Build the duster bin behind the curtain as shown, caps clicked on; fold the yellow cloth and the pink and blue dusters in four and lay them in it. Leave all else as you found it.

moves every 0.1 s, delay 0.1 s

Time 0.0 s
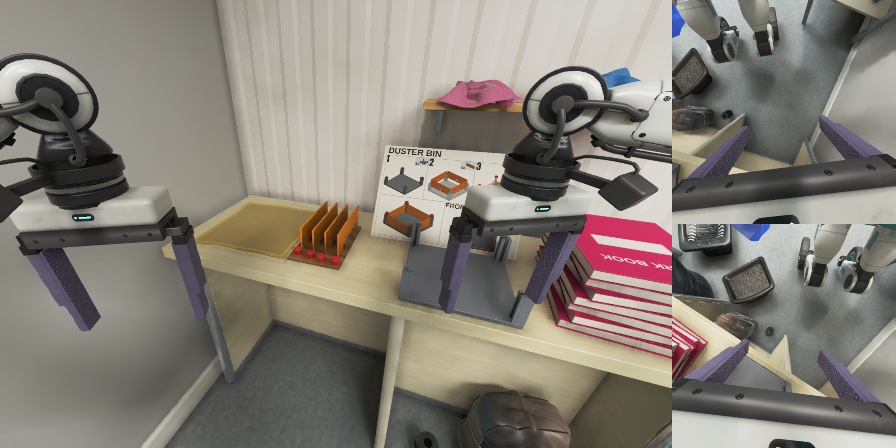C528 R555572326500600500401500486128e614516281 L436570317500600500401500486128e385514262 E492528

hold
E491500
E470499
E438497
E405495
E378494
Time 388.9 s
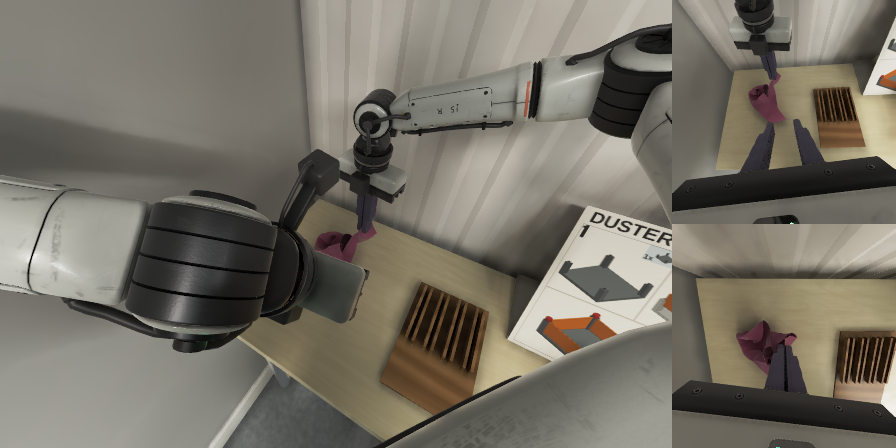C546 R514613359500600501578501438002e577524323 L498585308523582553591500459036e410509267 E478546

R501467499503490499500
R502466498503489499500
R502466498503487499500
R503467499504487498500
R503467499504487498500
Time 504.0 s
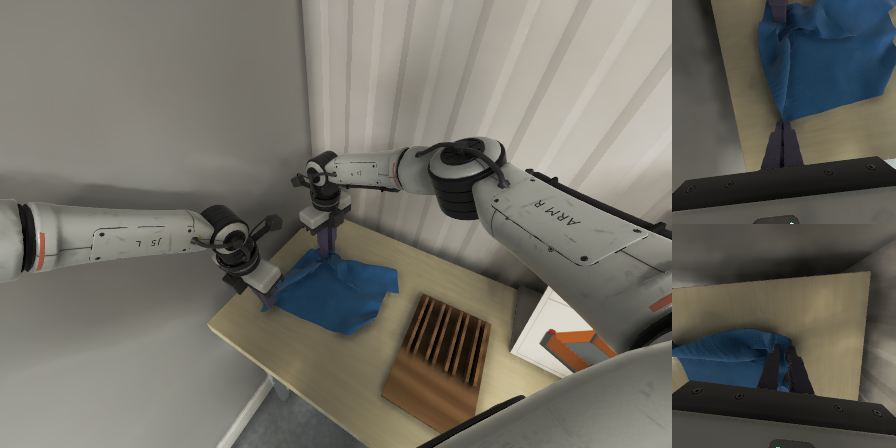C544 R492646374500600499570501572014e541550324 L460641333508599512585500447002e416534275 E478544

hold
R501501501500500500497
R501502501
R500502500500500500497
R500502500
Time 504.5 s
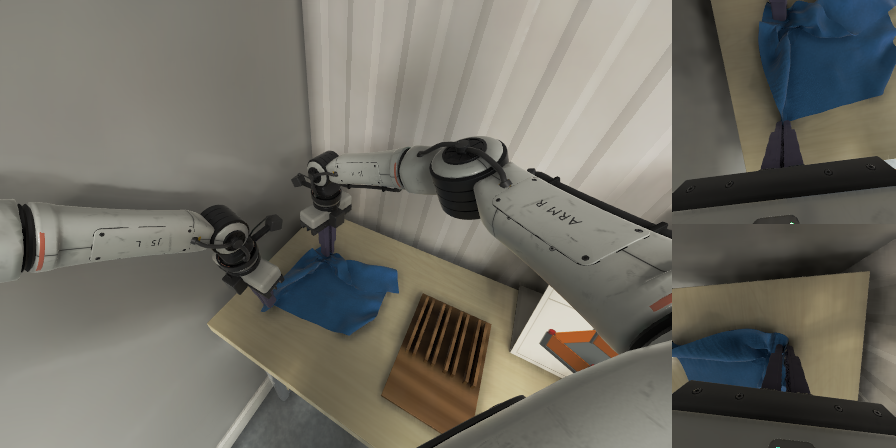C544 R492646374499600499570501572007e541550324 L460641333508599512585500447002e416534275 E478544

hold
hold
hold
hold
R500501500
hold
hold
hold
hold
hold
R500501500500500500497
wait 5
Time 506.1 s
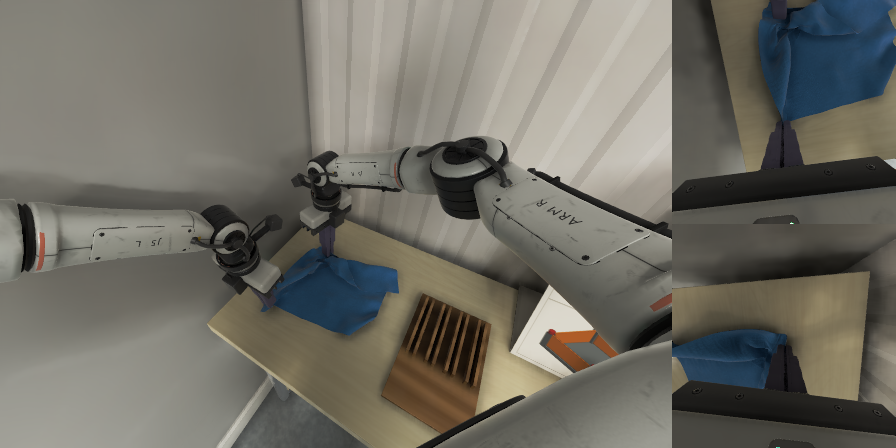C544 R492646374500600500570501572002e541550324 L460641333508599512585500447002e416534275 E478544

hold
R500496500 L501496499
R500490500500499500500 L502490498
R500483501501498500500 L503484498
R500478501501498500500 L504480497
R501472501501497501500 L505475496499500501500
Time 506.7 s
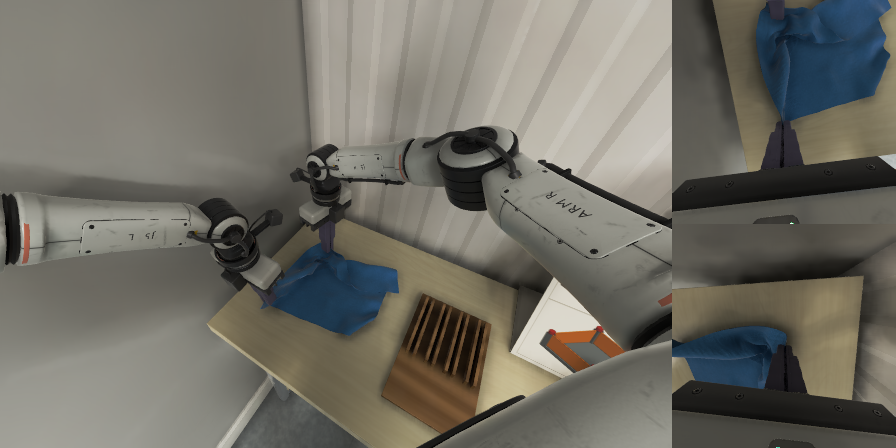C544 R492641374500600501568500573002e543547325 L461636332508599512585500447002e415531275 E478544

R501468500501496502500 L505471495
R503466499502496503500 L505469495
R503467498503495504500 L506468495499500500500
R504467498504495505500 L506469496498500501500
R504467498504495505500 L505469496498500501500
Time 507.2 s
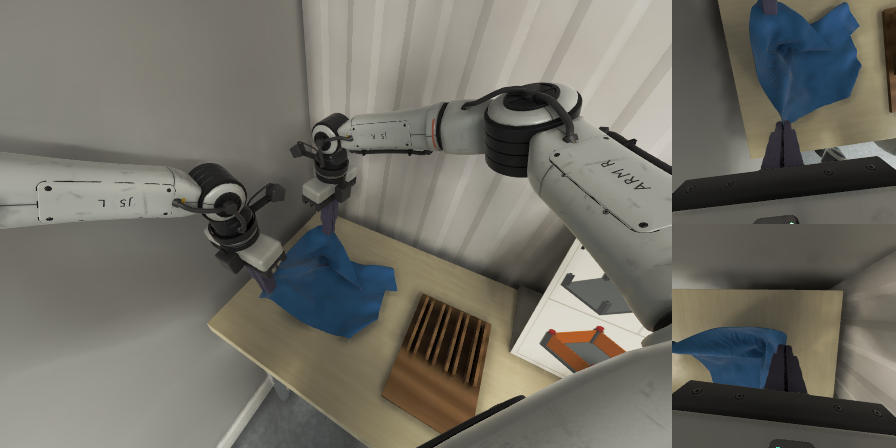C544 R494623374494600505562500578002e554535327 L464620330506599511585500447002e415520273 E478544

R504466498503495505500 L505469496
R504466498503495505500 L505468496499500501500
R504467498503496505500 L506468496498500501500
R504467498503497505500 L506469497e505482495
R504467497503498504500 L505469497499500500500
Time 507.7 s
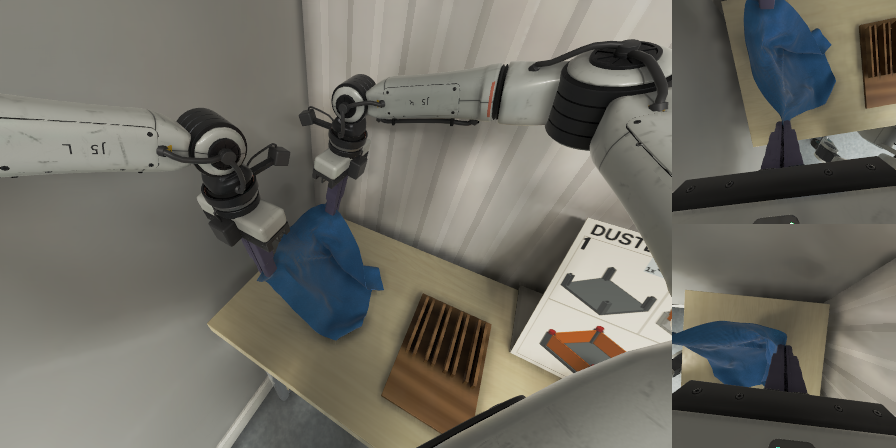C544 R496605373484598511556500583002e568526325 L467602328505600508585500447002e415511270 E478544

R504466497503499504500e517484493 L505469496499500501500
R504466498502499504500e515485493 L505469496498500501500
R504467498502499504500e515488493 L505468497
R503467498502499504500e514489493 L503468499499500501500
R502466499502499504500 L501468499498500501500
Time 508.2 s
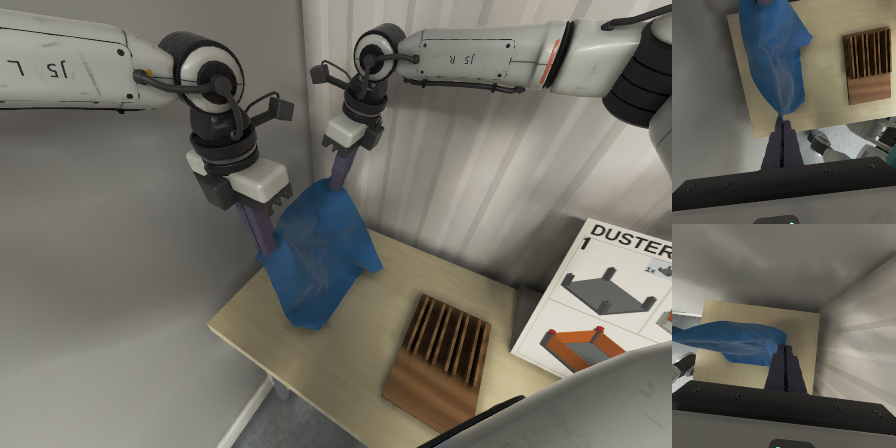C544 R498586371476596516554500584002e578518321 L470585326504600506584500446002e418502267 E478544

R500466500502499503500 L500468500
R500467500502500503500 L500469500499500501500
R499470500502500503500 L500473500499500501500
R499476500 L500477500
R499483501501500501500 L499483501499499500500
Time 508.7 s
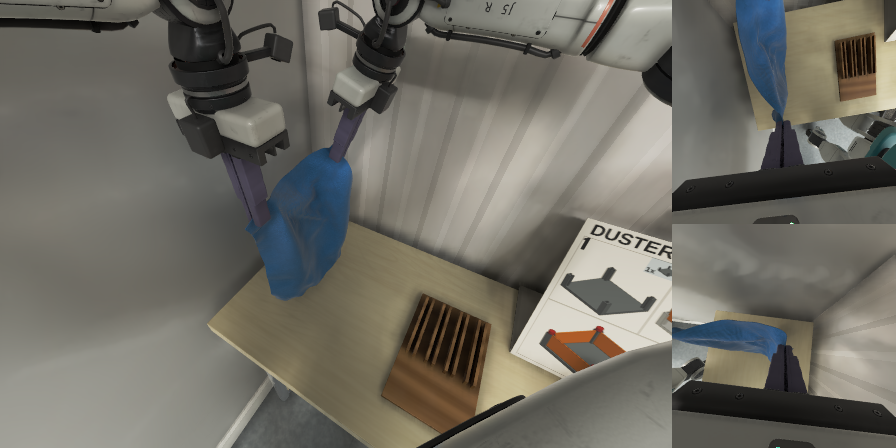C544 R498569371470593520554500584002e582513319 L470568326502600504584500446002e421497265 E478544

R499488500 L499489501
R500493500 L500494500
R500498500500499501500 L500498500500500501500
hold
hold
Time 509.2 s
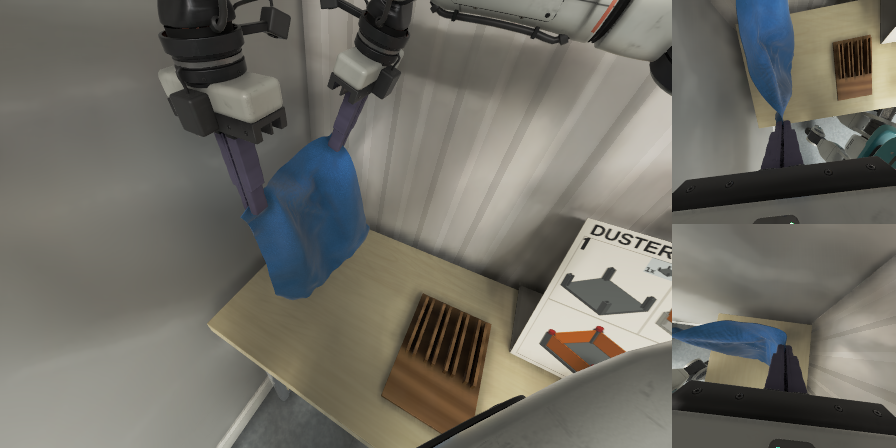C544 R498564371468593520553500585002e582511318 L470564326502600503585500447002e422495265 E478544

hold
hold
hold
hold
hold
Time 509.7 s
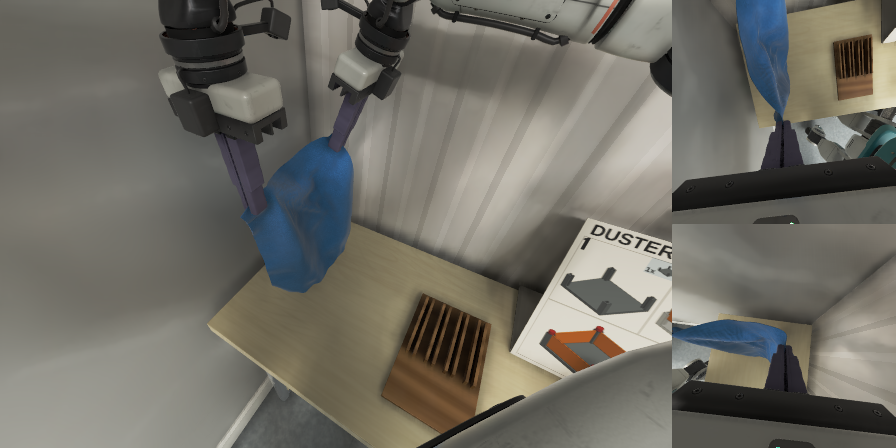C544 R498564371468593520553500585002e583512318 L470564326502600503585500447002e422495265 E478544

hold
hold
hold
hold
hold
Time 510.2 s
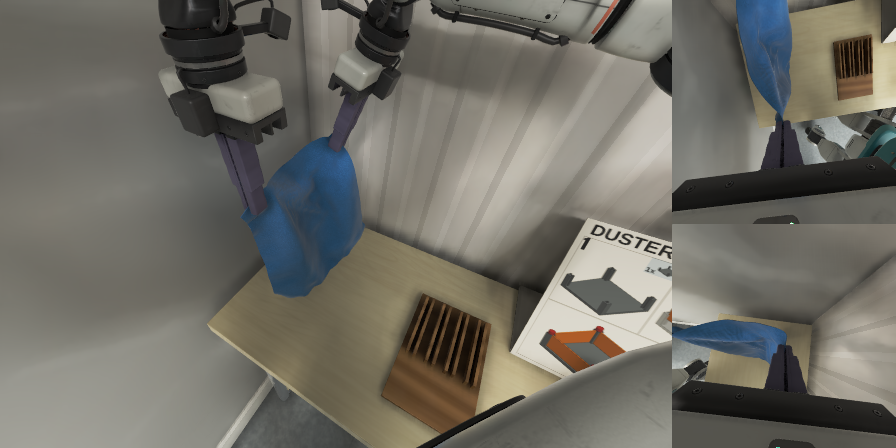C544 R498564371468593520553500585002e583512318 L470564326502600503585500447002e422495265 E478544

hold
hold
hold
hold
hold
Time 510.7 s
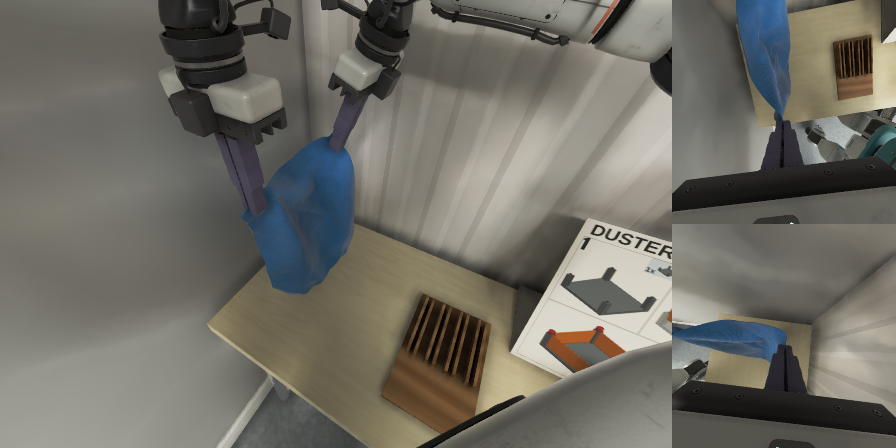C544 R498564371468593520553500585002e583512318 L470564326502600503585500447002e422495265 E478544

hold
hold
hold
hold
hold
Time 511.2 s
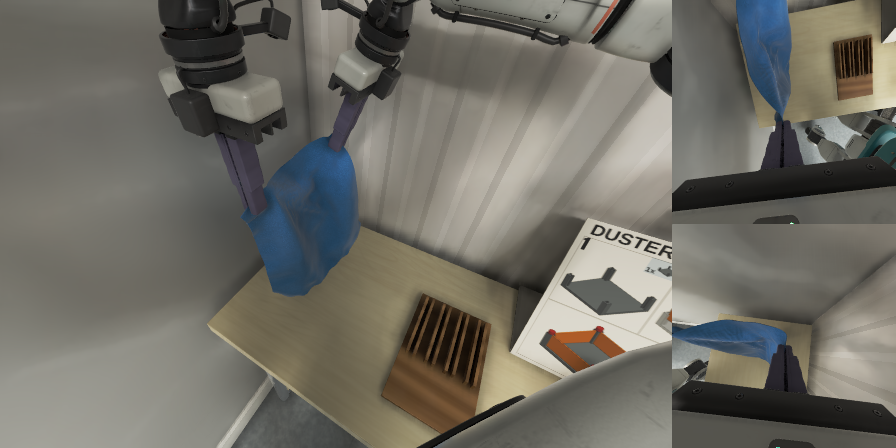C544 R498564371468593520553500585002e583512318 L470564326502600503585500447002e422495265 E478544

hold
hold
hold
hold
hold
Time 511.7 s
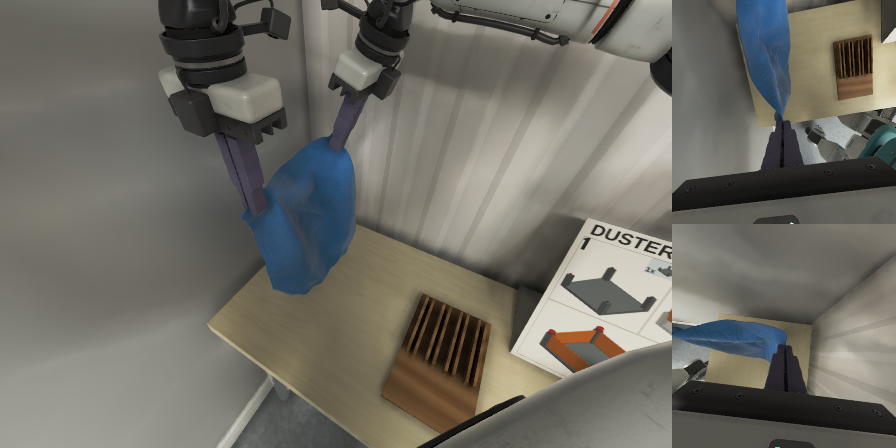C544 R498564371468593520553500585002e583512318 L470564326502600503585500447002e422495265 E478544

hold
hold
hold
hold
hold
